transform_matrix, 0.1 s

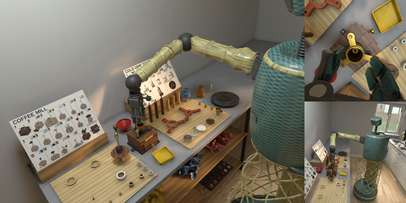R 746 -268 204, 0 0 -100, 30 95 0, 62. Base. Camera 585 813 968, 6 -85 -52, -99 0 -11
matrix: -0.955 0.298 0.004 0.746 0.298 0.955 -0.005 -0.268 -0.005 -0.003 -1.000 0.204; gripper: 0.062
base: 0.000 0.000 0.000

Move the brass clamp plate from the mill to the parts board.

matrix: -0.954 0.299 0.004 0.747 0.299 0.954 -0.006 -0.268 -0.005 -0.005 -1.000 0.200
